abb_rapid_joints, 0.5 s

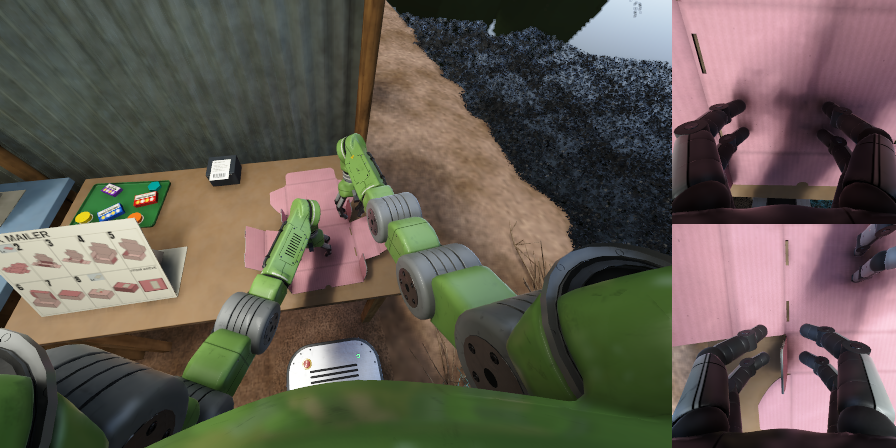R joints -6 44 13 26 140 121 52, 594 -137 78, -24 -1 -97, -4 100 0, 35, tips 18 -26 147, 18 26 147, -18 26 146, -18 -26 146. L joints -23 -7 57 36 147 104 -97, 478 25 17, 0 0 -100, 4 -100 0, 85, tips 18 50 147, 18 -51 146, -18 -51 146, -18 49 146. Torso joints 765. Base. Camera 98 -10 817, 52 -7 -85, -14 -99 0
T_ROB_R: MoveAbsJ [-6.2,44.2,13.4,26.1,139.8,120.9,52.4], vmax, fine, tool0;
T_ROB_R: g_MoveTo 35.3;
T_ROB_R: Set_thumb [18.4,-25.7,146.8];
T_ROB_R: Set_index [18.4,25.7,146.5];
T_ROB_R: Set_middle [-18.4,26.1,146.5];
T_ROB_R: Set_ring [-18.4,-25.9,146.2];
T_ROB_L: MoveAbsJ [-23.4,-7.1,57.3,36.0,147.4,104.1,-96.9], vmax, fine, tool0;
T_ROB_L: g_MoveTo 84.6;
T_ROB_L: Set_thumb [18.4,49.9,146.6];
T_ROB_L: Set_index [18.4,-50.8,146.1];
T_ROB_L: Set_middle [-18.4,-50.7,146.2];
T_ROB_L: Set_ring [-18.4,49.5,146.2];
Set_torso [765.2];
Set_base [0.0,0.0,0.0];

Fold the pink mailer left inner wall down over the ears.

T_ROB_R: MoveAbsJ [-6.2,46.0,11.6,25.3,140.5,119.6,53.0], vmax, fine, tool0;
T_ROB_R: g_MoveTo 35.7;
T_ROB_R: Set_thumb [18.4,-25.8,146.8];
T_ROB_R: Set_index [18.4,26.0,146.6];
T_ROB_R: Set_middle [-18.4,18.1,146.5];
T_ROB_R: Set_ring [-18.4,-17.9,147.2];
T_ROB_L: MoveAbsJ [-23.2,-6.2,55.6,35.4,148.1,102.5,-96.3], vmax, fine, tool0;
T_ROB_L: g_MoveTo 82.8;
T_ROB_L: Set_thumb [18.4,49.1,147.0];
T_ROB_L: Set_index [18.4,-48.5,147.0];
T_ROB_L: Set_middle [-18.4,-49.8,146.8];
T_ROB_L: Set_ring [-18.4,50.2,147.0];
Set_torso [764.0];
Set_base [0.1,0.0,0.0];
